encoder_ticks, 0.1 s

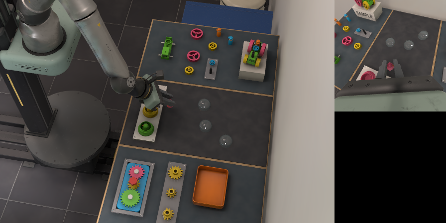R joints 35 33 1 115 -103 -36 -128, 553 -190 87, 59 30 -75, 46 -89 0, 18. Torso joints 495. Base. Camera 758 -1122 1514, -12 52 -84, 98 19 -2
2449,2424,2065,3357,874,1641,586,18,495,0,0,2048

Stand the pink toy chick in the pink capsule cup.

2458,2380,2088,3456,943,1662,505,12,495,0,0,2048
